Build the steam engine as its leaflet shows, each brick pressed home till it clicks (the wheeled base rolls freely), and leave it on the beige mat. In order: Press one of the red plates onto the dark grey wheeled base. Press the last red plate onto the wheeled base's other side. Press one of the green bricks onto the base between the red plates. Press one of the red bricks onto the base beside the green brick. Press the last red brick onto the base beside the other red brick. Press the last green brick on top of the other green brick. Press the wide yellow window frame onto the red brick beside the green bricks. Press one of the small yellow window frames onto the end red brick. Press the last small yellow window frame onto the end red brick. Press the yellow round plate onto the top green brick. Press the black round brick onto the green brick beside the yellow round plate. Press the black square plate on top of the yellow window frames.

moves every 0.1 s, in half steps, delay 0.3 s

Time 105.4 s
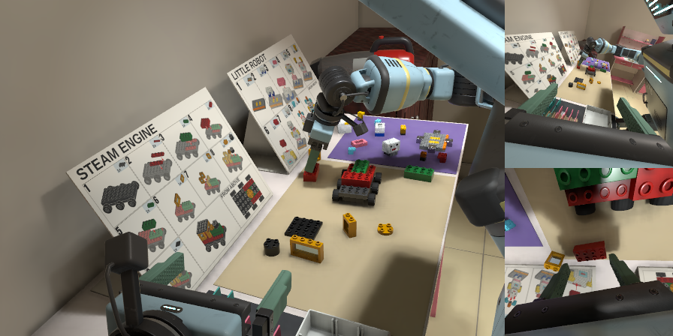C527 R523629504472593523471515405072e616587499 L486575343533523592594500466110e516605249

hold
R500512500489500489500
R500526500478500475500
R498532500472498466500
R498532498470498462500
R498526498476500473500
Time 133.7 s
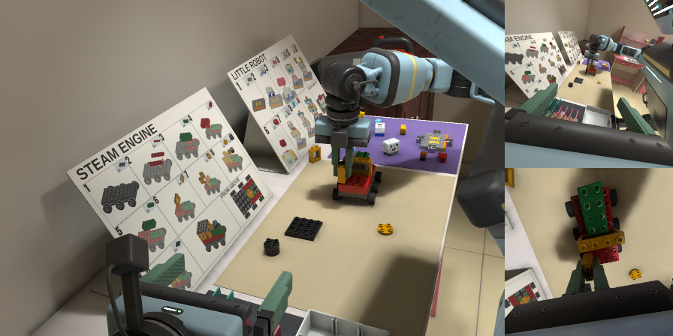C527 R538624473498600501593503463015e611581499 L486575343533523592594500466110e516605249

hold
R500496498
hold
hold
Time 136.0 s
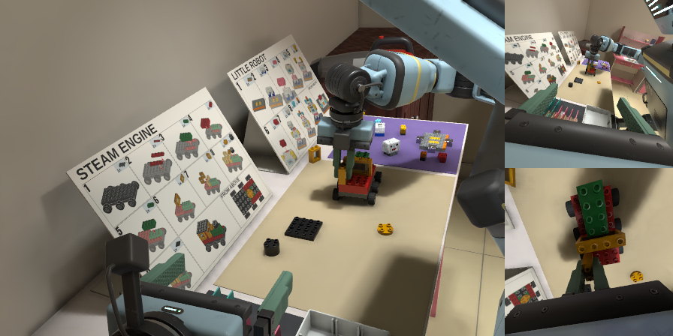C527 R538625473494600503593507464015e613582499 L486575343533523592594500466110e516605249

R500498500
hold
R500494500
R500470500
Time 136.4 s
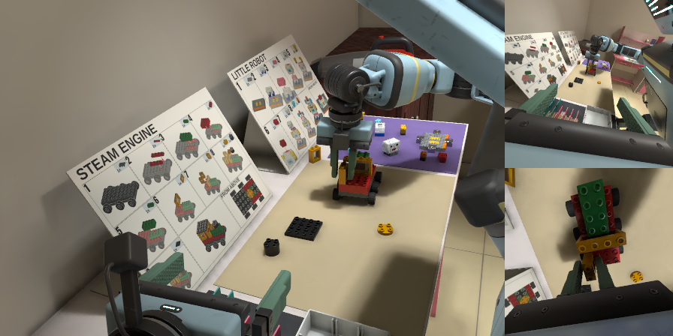C527 R538625473495600502593506464025e613582499 L486575343533523592594500466110e516605249

R498442502500500502500e494470500
R497428514504504508500
R494432530511510515508
R488460561518518525500
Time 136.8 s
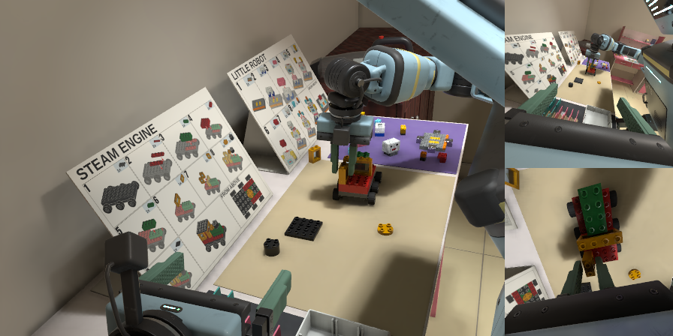C527 R538618473494600503593506464025e612579499 L486575343533523592594500466110e516605249

R484490589522526529500
R481518607516530525500
R477536616509532519500
R477548620505534512500
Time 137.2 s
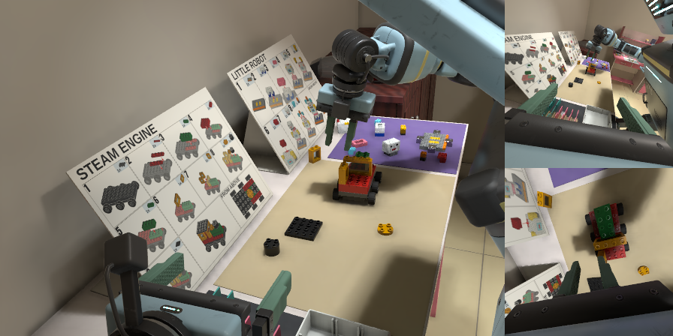C527 R536609485479597516585526455033e618576500 L486575343533523592594500466110e516605249

R479552618500534506500
R480550603498530506500
R485546585498524506500
R490532557500516506500
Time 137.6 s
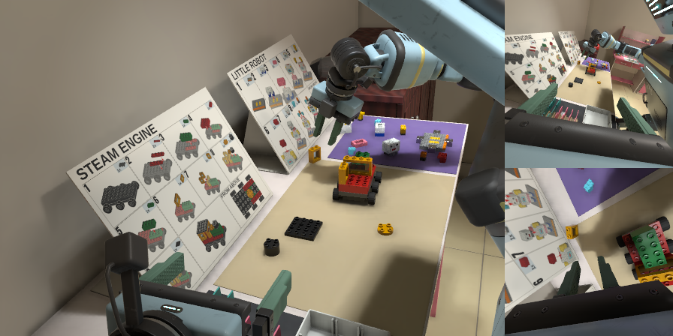C527 R530618510475594524569535437033e621580500 L486575343533523592594500466110e516605249

R494518534502510506500
R497508516
R498504504
Re498494500
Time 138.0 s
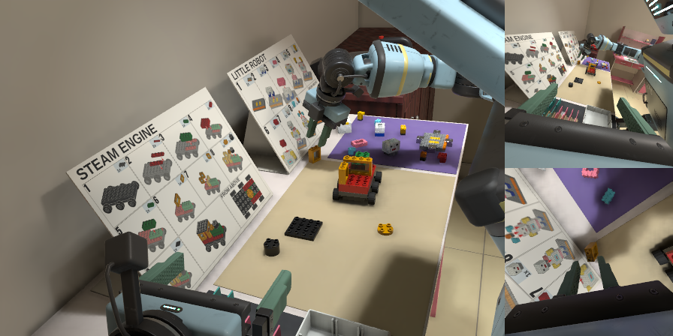C527 R528625524474593527558537428033e619583500 L486575343533523592594500466110e516605249

hold
R500500500500502500500
hold
hold
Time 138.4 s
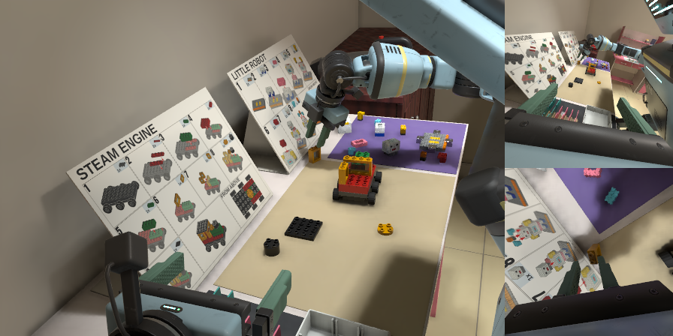C527 R527625524473592528558538428033e619582500 L486575343533523592594500466110e516605249

hold
R500518500489500489500
R500536500477500479500
R498542500468500472500
R500540500466500468500
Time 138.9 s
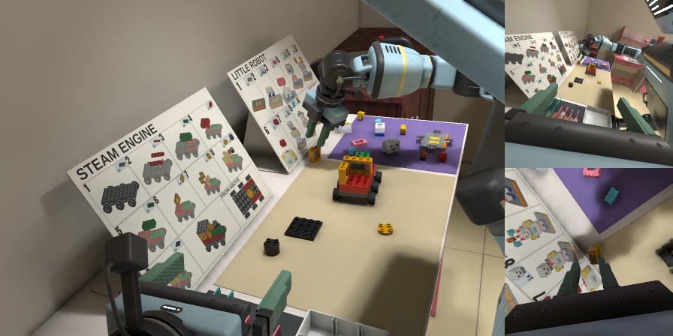C527 R528625524475593527557537427033e617582500 L486575343533523592594500466110e516605249

R500532498472500476500
R500524498485500487467
R502514500494500494500
hold
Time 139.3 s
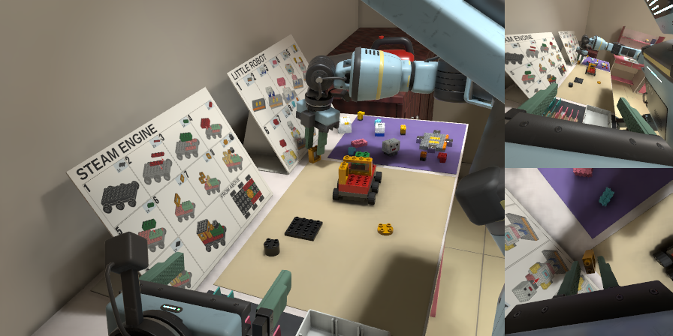C527 R527634525496600505562506422033e601584496 L486575343533523592594500466110e516605249

hold
hold
R502488494506500504500
R505470484513496511500
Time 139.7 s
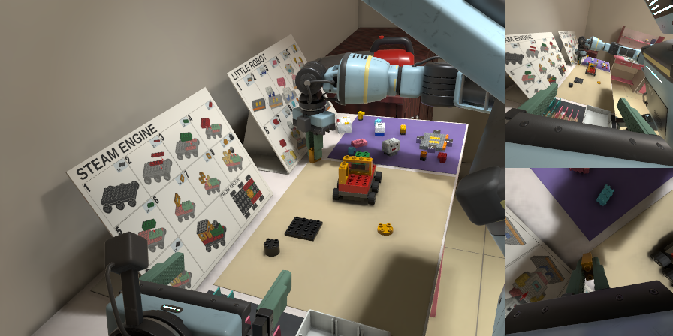C527 R527637524500600500562500422015e599584495 L486575343533523592594500466110e516605249

R512456469519492517500
R517454457521488521500
R519454449523486521500
R522448435521482519500
